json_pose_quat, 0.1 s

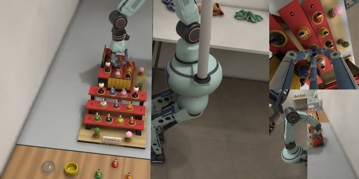R 326 174 861, -9 2 -100, -53 84 6, 11, tips 0 -14 145, 14 6 145, -11 4 144. Base. Camera 280 1530 1808, -3 -77 -63, -99 -5 11
{"arm": {"position": [0.326, 0.174, 0.861], "rotation": [0.039, 0.279, -0.959, -0.022], "gripper": 0.011, "thumb": [0.000, -0.014, 0.145], "index": [0.014, 0.006, 0.145], "middle": [-0.011, 0.004, 0.144]}, "base": [0.000, 0.000, 0.000]}

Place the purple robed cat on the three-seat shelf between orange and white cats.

{"arm": {"rotation": [0.038, 0.250, -0.967, -0.023], "gripper": 0.000, "thumb": [0.000, -0.004, 0.140], "index": [0.001, -0.003, 0.138], "middle": [-0.002, 0.002, 0.139]}}
